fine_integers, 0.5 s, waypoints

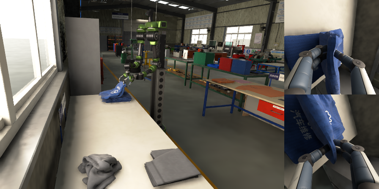R 469 143 196, 71 16 -68, 70 -29 66, 3, tips 0 -10 142, 12 10 145, -12 11 145. L 464 338 197, 71 9 -70, 71 -15 69, 3, tips 0 9 142, 12 -10 145, -12 -12 145. Base. Camera 985 2512 746, -31 -91 -28, -95 32 3
46851,14257,19613,20420,16161,10207,328,0,-956,14245,1151,1042,14501,-1152,1122,14533,46400,33807,19658,18992,17019,8785,341,0,940,14233,1151,-1047,14505,-1152,-1175,14506,0,0,0

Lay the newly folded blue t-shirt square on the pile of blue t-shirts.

42660,14127,13231,20284,16045,10328,0,0,1508,12830,1152,-953,13564,-1151,-1100,13420,42200,33770,13246,18890,16947,8836,0,0,-1435,12807,1152,919,13568,-1151,862,13502,12,2,1
